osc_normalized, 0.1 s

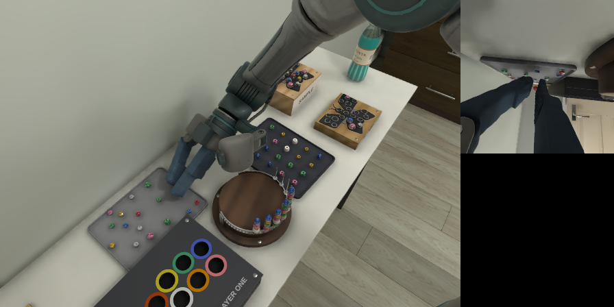R 637 -121 39, 29 81 -51, -90 42 15, 10. Base. Camera 410 145 565, 25 -58 -78, -92 -39 0

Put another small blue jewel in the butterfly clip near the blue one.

[0.003, 0.008, -0.018, 0.000, 0.000, 0.000, 0.78, 0.000, 0.000, 0.000]
